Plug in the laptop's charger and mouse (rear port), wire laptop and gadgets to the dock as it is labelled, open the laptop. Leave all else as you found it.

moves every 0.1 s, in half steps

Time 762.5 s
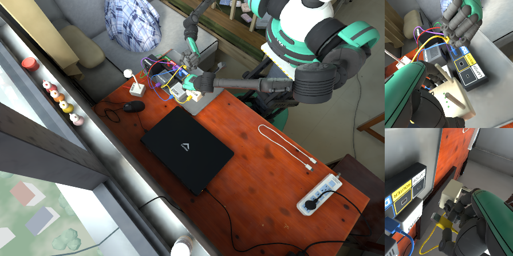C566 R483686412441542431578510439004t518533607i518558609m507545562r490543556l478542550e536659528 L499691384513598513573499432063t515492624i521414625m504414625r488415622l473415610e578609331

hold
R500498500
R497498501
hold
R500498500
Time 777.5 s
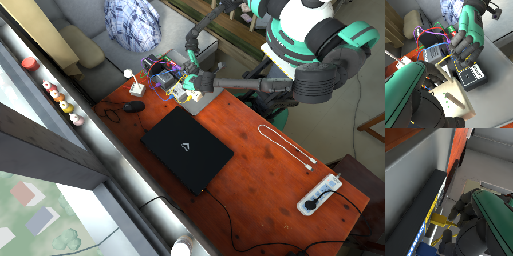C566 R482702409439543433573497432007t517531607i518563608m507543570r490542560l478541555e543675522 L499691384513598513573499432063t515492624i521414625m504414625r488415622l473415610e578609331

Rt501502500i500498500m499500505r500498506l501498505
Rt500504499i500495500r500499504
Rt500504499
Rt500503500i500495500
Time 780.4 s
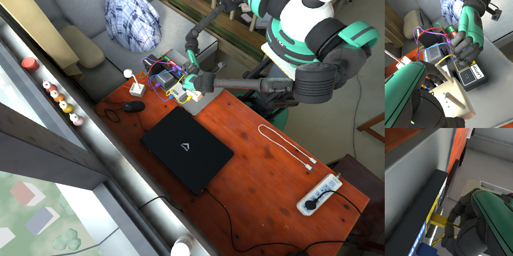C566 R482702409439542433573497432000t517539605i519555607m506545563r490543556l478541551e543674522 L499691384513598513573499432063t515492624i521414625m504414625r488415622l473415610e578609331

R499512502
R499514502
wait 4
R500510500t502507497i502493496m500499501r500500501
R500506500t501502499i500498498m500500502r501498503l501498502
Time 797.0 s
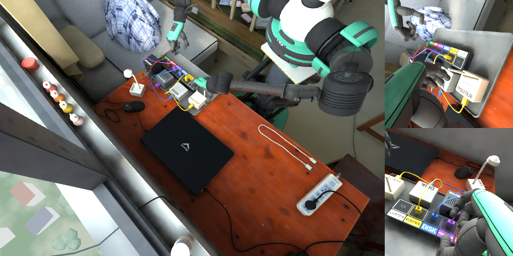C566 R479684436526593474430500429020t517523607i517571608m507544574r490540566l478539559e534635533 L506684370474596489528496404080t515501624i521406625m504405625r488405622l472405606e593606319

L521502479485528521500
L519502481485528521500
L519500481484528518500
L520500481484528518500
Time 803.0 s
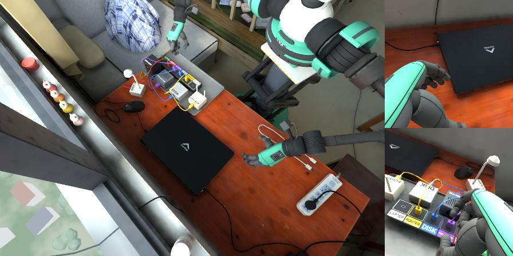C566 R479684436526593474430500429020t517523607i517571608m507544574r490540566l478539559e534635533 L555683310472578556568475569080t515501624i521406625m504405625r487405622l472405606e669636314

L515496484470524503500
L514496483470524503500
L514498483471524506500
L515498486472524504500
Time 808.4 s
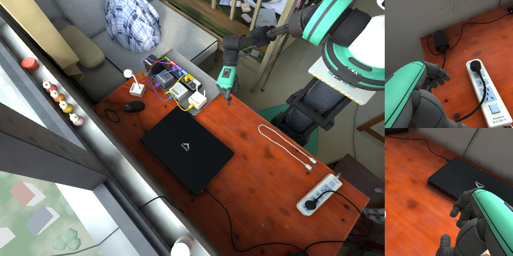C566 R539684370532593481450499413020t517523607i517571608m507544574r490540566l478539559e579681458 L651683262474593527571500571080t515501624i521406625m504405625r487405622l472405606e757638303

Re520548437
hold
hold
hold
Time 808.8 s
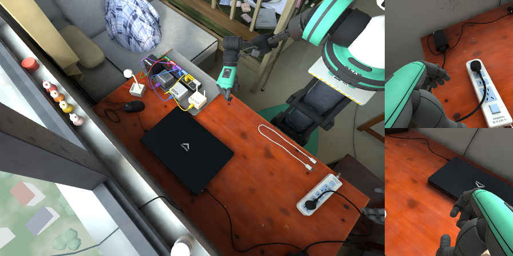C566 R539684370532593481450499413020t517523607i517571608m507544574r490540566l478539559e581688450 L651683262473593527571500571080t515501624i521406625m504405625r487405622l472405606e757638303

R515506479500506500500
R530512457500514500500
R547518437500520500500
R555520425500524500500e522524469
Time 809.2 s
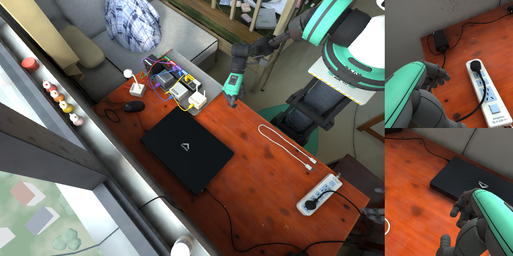C566 R547687360530593478441500419020t517523607i517571608m507544574r490540566l478539559e584690448 L651683262474593527571500571080t515501624i521406625m504405625r487405622l472405606e757638303

R560522420500526500500e525526462
R562522421500526500500
R567522425500526500500
R571522428500526500500
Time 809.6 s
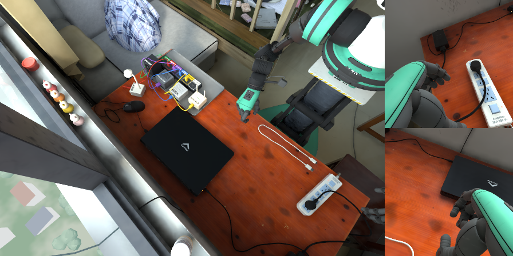C566 R558691345526593474429500430020t517523607i517571608m507544574r490540566l478539559e589695440 L651683262474593527571500571080t515501624i521406625m504405625r487405622l472405606e757638303

R576522431500524500500
R578522436500524500500
R582520440499524502500
R583522442499524502500
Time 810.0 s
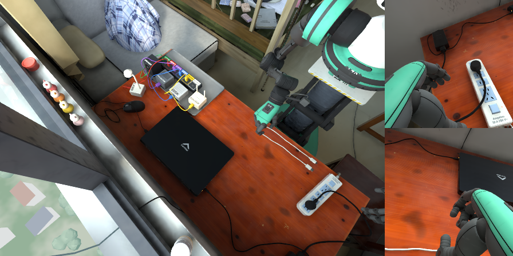C566 R577696330520593469416500446020t517523607i517571608m507544574r490540566l478539559e596699430 L651683262474593527571500571080t515501624i521406625m504405625r487405622l472405606e757638303

R586522445500526500500
R587522450500526500500e521504454
R588522452500526500500e497494457
R589524456500526500500e509496450
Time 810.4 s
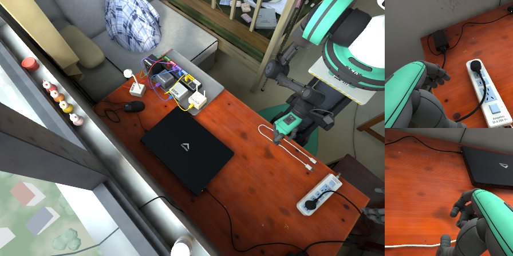C566 R595701319514593465407500463020t517523607i517571608m507544574r490540566l478539559e601700420 L651683262474593527571500571080t515501624i521406625m504405625r487405622l472405606e757638303

R593526458500526500500e543504444
R596526461500526500500e561506444
R597524463500528500500e563500444
R594524468500528500500e541490442
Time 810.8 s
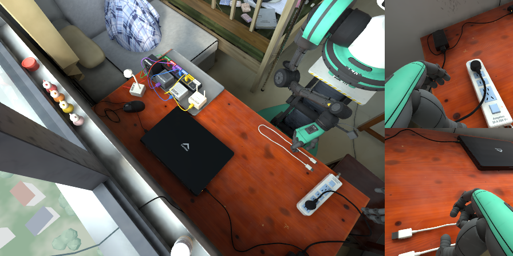C566 R616706312507593463402500482020t517523607i517571608m507544574r490540566l478539559e612701408 L651683262474593527571500571080t515501624i521406625m504405625r487405622l472405606e757638303

R575518475500522500500e519484447
R553514483500516500500e507486458
R528508490e503492478
R509502497
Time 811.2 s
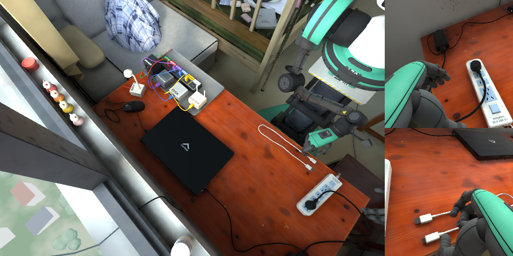C566 R625709308502593463400499492020t517523607i517571608m507544574r490540566l478539559e614698399 L651683262474593527571500571080t515501624i521406625m504405625r487405622l472405606e757638303

hold
hold
R499500502500502500500
hold
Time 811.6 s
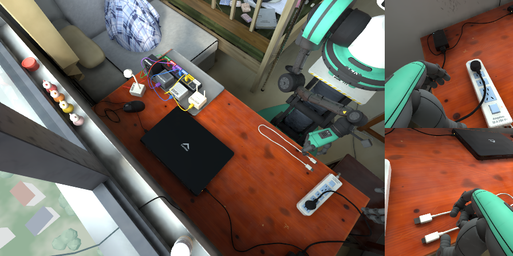C566 R625709309502593463400500493020t517523607i517571608m507544574r490540566l478539559e615698399 L651683262473593527571500571080t515501624i521406625m504405625r487405622l472405606e757638303

R504508495500494500500t500502499i500498499e489498501
R509522486500484500500t500505499i501495498m500500498r500500499l501500499e473496500
R509534484500482500500t500502499i500498499m499500500r501500500l501500500e462494501
R508542488501486498500t500504499i500496499m500500498r500501498l501500499e462492501
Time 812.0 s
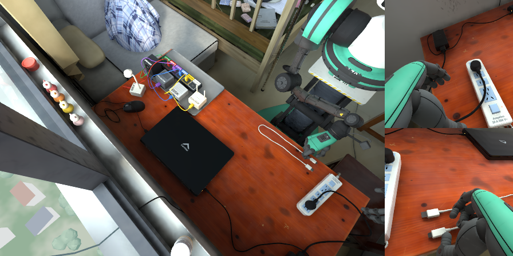C566 R627713306505593463401499484015t517526606i517567607m506544573r490540565l479539559e610697399 L651683262474593527571500571080t515501624i521406625m504405625r487405622l472405606e757638303

R504538493499490497500t500499501i500502501m500500501r500500501l500500501e472494504
R501528496e486498506
R502516501500498500500r500500501
R500514500t500498501
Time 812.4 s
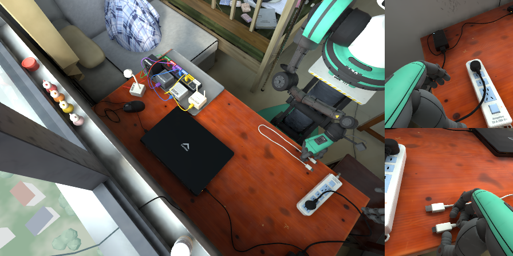C566 R628718305508592463402500480015t517527605i518569607m506544574r490540566l479539560e606696400 L651683262473593526571500571080t515501624i521406625m504405625r487405622l472405606e757638303

R500516500i499501500
Rt499497502
Ri499501501
Rt499496503
Ri499501502
hold
Rt499495503
Rt499495503i499501502
R500510500
R500508500i499502502
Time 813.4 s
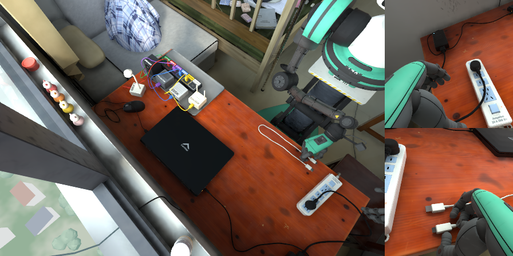C566 R627718305508592463402500479016t517525605i517568607m506544574r490540566l479539560e606696400 L651683262474593527571500571080t515501624i521406625m504405625r487405622l472405606e757638303

Rt499495503
R500510500i499503502
R499514502t499495503
R499516502
R500518500i499503502
R500520500t499495503
Ri499504502
hold
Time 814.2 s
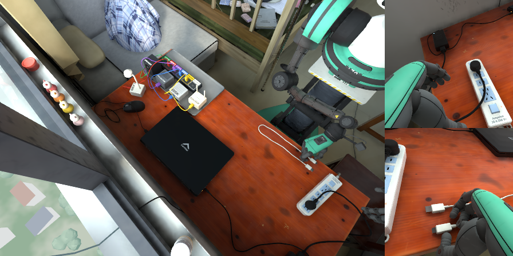C566 R627718305508592462402500479016t517525606i517568608m506544574r490540566l479539560e606697400 L651683262473593526571500571080t515501624i521406625m504405625r487405622l472405606e757638303

hold
R500518500502488501500
R500516500502476501500i499504502
R502514501502470501500i499505502
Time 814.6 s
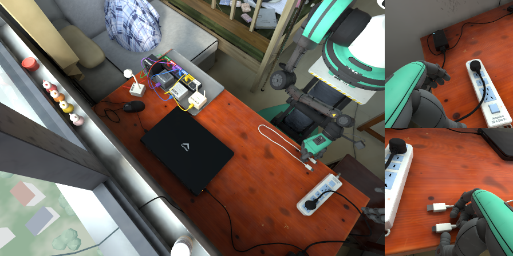C566 R628718305512592463405500469017t519525606i517569607m506544574r490540566l479539560e604697401 L651683262473593526571500571080t515501624i521406625m504405625r487405622l472405606e757638303

R502510501501468503500
R502508501501466503500t497496501i500502501e463494518
R502508501502466501500t498502499i501496499m500500499r500500499l500500499
R501506503502468501500t498506498i501491498m500500497r500500497l501500497
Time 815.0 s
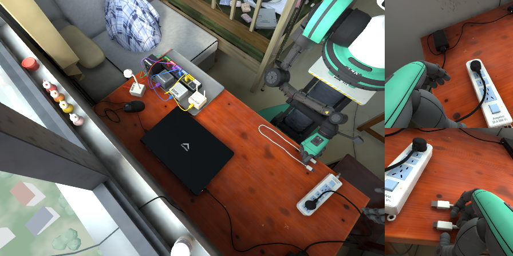C566 R629718305520593468415500447016t519525606i517569607m506544574r490540566l478539559e597696404 L651683262473593527571500571080t515501624i521406625m504405625r487405622l472405606e757638303

R499502502502468501500t498509497i501490496
R498498499500466500500i501493498m500500497r500500497l501501497
R500496500498468499500t499495502i499506502m500500502r500500502l500500502
R500496500498480499500r500500502l500500502
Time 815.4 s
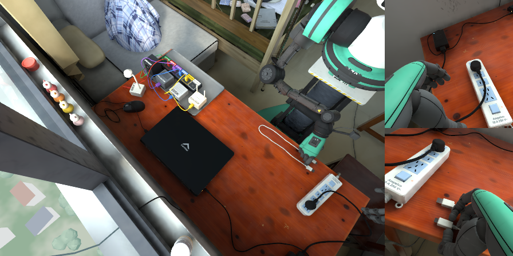C566 R629718306526593473429500430011t517529605i518565606m506543572r490540564l479539558e591694408 L651683262473593527571500571080t515501624i521406625m504405625r487405622l472405606e758638303

Rl500499502
R502498501m500500501r500500501l500500501
Rm500500501r500500501
hold
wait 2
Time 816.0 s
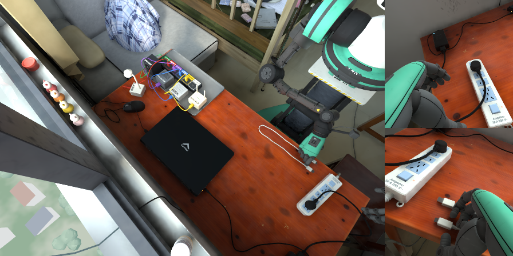C566 R629718306527593473429500429017t517524606i517569607m506543574r490540566l479539559e590694408 L651683262473593527571500571080t515501624i521406625m504405625r487405622l472405606e757638303

R500502500
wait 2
R500502500505498497500t500503500i500497500
R501502503506496494500t500505500i501495500
R501500503506496495500
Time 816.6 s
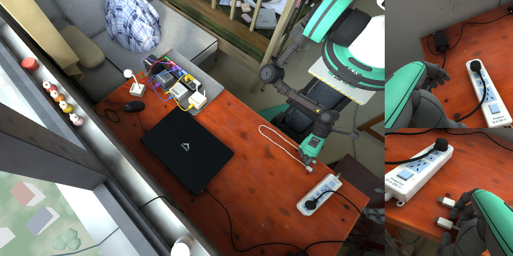C566 R629718306528593475430502429015t518525606i517568607m506543574r490540566l479539559e590693408 L651683262473593527571500571080t515501624i521406625m504405625r487405622l472405606e757638303

Rt500503500i500495501
Rt500502500i500496501
Rt500502500i500495500
Rt500502500i501495500
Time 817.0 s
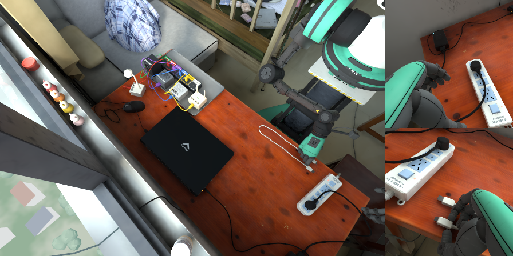C566 R629718306530593477431504428008t518530607i518562608m506543574r490540566l479539559e590693408 L651683262473593527571500571080t515501624i521406625m504405625r487405622l472405606e757638303

Rt500503500i501495500
Rt500504500i501495500
Ri500498500
Rt500503498i500496498m500500499r500500499
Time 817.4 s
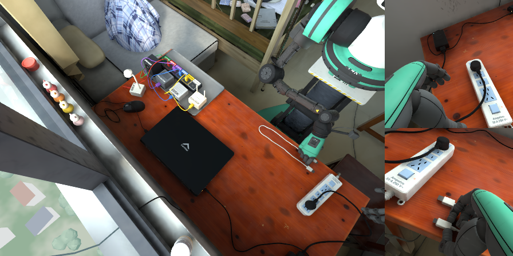C566 R629718306530593477431504428003t517533607i519558608m506543574r490540566l479539559e590693408 L651683262473593527571500571080t515501624i521406625m504405625r487405622l472405606e757638303

Rt501509494i501490494m500500497r500500497l500500498
Rt502515491i503485490l501500497
Rt502513493i503487492m500500497r500500497
Rt502514492i503485490m500500497r500500497l501501497
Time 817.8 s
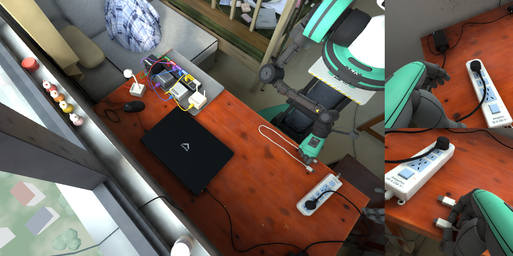C566 R629718306530593477431504428002t518534606i518557608m506544571r490540563l479539557e590693408 L651683262473593527571500571080t515501624i521406625m504405625r487405622l472405606e757638303

Rt501512493i503487491m500500497r500500497
Rt502519488i504481486m500500497r500500497l500500498
Rt503522486i505479484m500500497r500500497l500500498
Rt502518489i504482487m500500497l500500498
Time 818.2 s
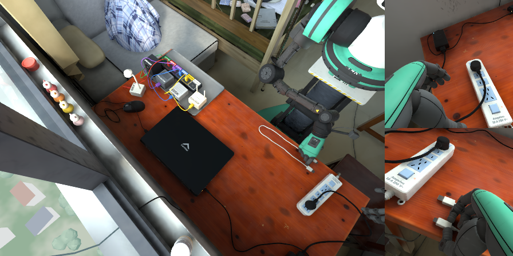C566 R629718306530593477431504428002t518534606i519557608m507544567r490540559l479540554e590693408 L651683262473593527571500571080t515501624i521406625m504405625r487405622l472405606e757638303

Rt501514492i503485490m500500497r500501497l500501498
Rt500512493i503486492m500500497l500501498
Rt501515491i504484489
Rt500514491i503485490m500501498r499501499l500501499
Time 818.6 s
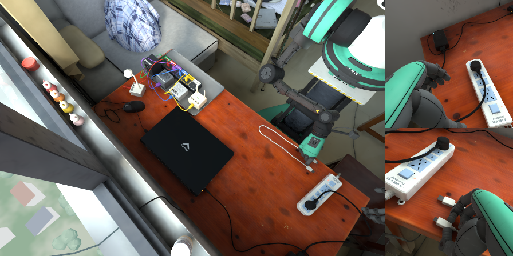C566 R629718306530593477431504428002t518534606i518557608m507544564r491541557l479541552e590693408 L651683262473593527571500571080t515501624i521406625m504405625r487405622l472405606e757638303

Rt501515491
Rt500514492m500501499r499502499
Rt500512493i502486491
hold
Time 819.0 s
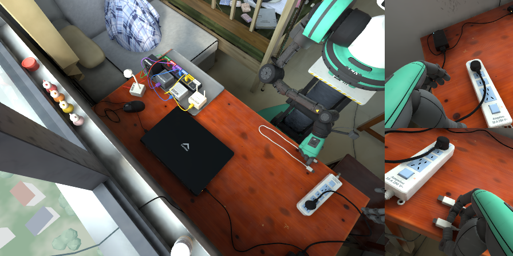C566 R629718306530593477431504428002t518534606i520557608m507545562r490542556l478542551e590693408 L651683262473593527571500571080t515501624i521406625m504405625r487405622l472405606e757638303

Rt501512493
R501490498e494494494 L500496500
R503464497499496504500 L500490500
R506444495498490512500 L500486500
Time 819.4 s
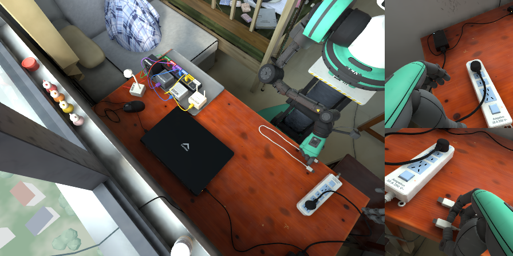C566 R629715306529593477432503427002t518534606i520557608m507545562r490543556l478542551e589692406 L651682262473593527571500571080t515501624i521406625m504405625r487405622l472405606e757638303

R510442495500484521500 L500486500
R514452494500478527500 L500484500
R515460492499476531500 L500484500
R515468492499476531500 L499486502
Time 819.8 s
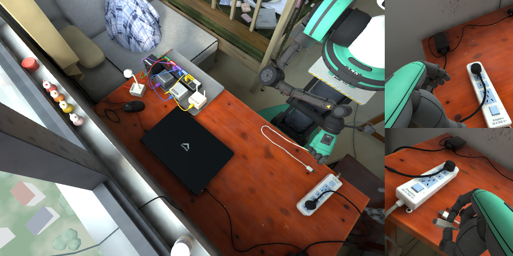C566 R631705305515597479444491418002t518534606i520557608m507545562r490543556l478542551e587688399 L651679262473593526571500571080t515501624i521406625m504405625r487405622l472405606e757638303

R515472492497476530500
R515476492497476530500e486472471
R515478492499476531500
R515480492499476531500
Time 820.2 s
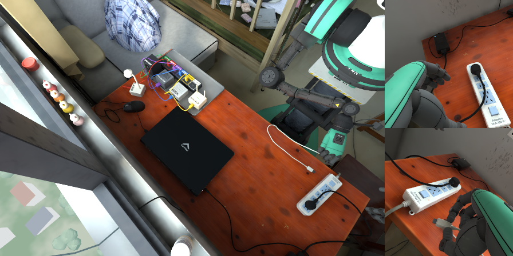C566 R633700303498598478460479411002t518534606i520557608m507545562r490543556l478542551e585682393 L651678262474593527571500571080t515501624i521406625m504405625r487405622l472405606e757638303

R514482494497476529500
R514482494497476529500
R514480494499476531500
R514482494499474531500
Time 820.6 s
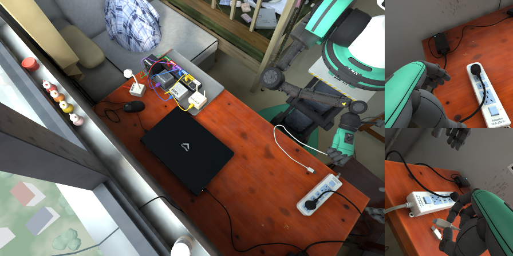C566 R636696301479594474484470406002t518534606i520557608m507545562r490543556l478542551e583678388 L651678262474593527571500571080t515501624i521406625m504405625r487405622l472405606e757638303

R514482494499476531500
R514482494497476529500
R514482494497476529500
R514482494499476531500e489468480
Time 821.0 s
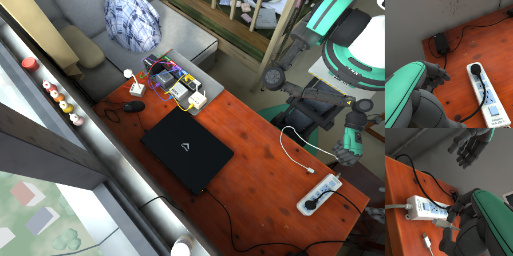C566 R639692300464587467508468406002t518534606i520557608m507545562r490543556l478542551e582672384 L651678262474593527571500571080t515501624i521406625m504405625r487405622l472405606e757638303

R514482494499476531500e490466478
R514484494499476529500e491468482
R513484493497476529500
R512482495497476530500
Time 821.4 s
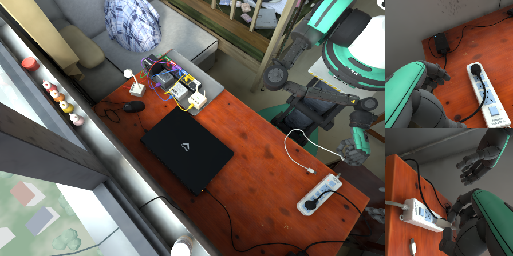C566 R641688298452577458532471410002t518534606i520557608m507545562r490543556l478542551e580666380 L651678262473593527571500571080t515501624i521406625m504405625r487405622l472405606e757638303

R512482495499476531500
R512484495499476531500
R512484495499476529500
R512484495497476529500
